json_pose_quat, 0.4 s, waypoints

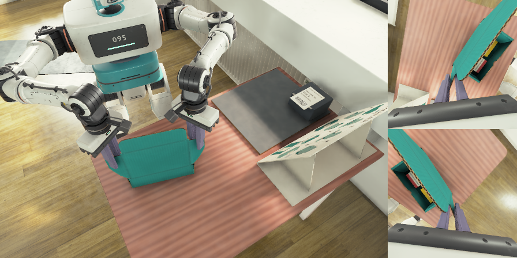R 566 -114 910, 6 -1 -100, 69 -72 5, 14. L 588 139 911, 6 0 -100, -80 -59 -5, 14. Base. Camera 1029 -5 1608, -57 18 -80, 33 94 -3
{"right": {"position": [0.566, -0.114, 0.910], "rotation": [0.017, 0.928, 0.371, 0.025], "gripper": 0.014}, "left": {"position": [0.588, 0.139, 0.911], "rotation": [0.012, -0.892, 0.450, -0.027], "gripper": 0.014}, "base": [0.000, 0.000, 0.000]}

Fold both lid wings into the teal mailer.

{"right": {"position": [0.558, -0.090, 0.910], "rotation": [0.005, 1.000, 0.009, 0.029], "gripper": 0.007}, "left": {"position": [0.576, 0.116, 0.912], "rotation": [-0.001, -0.995, 0.098, -0.026], "gripper": 0.000}, "base": [-0.001, 0.000, 0.000]}
